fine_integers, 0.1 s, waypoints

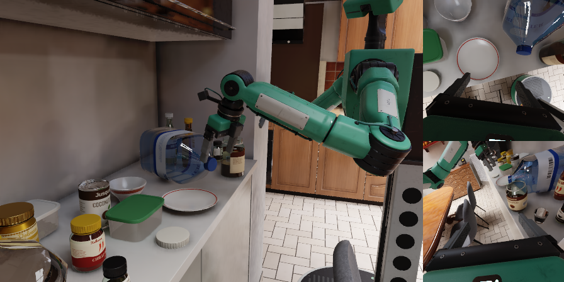R 405 122 1095, 9 91 -41, 98 -16 -15, 110. L 504 582 1079, 31 -18 -93, -39 -92 5, 102. Camera 234 1436 1316, 31 -92 -22, -95 -32 0
40505,12242,109528,-16867,-13043,-9379,11000,50422,58208,107853,29243,-5767,5192,10225

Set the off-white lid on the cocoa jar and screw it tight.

40788,13715,108210,-16981,-13434,-9051,11000,50788,60916,107244,29148,-5865,5592,10225
